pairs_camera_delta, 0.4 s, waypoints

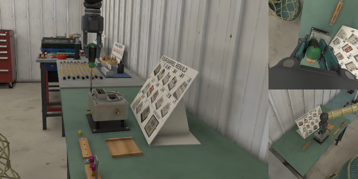R -173 -150 1055, -6 97 25, 95 -2 30, 31. Base. Camera 413, 6 -97 -26

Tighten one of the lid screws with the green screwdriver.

position x=-3 y=+3 z=+0 rotation rx=-3.3 ry=+50.1 rz=+13.2 grip=-31 | base forward=+0 left=+0 turn_left=-0.1
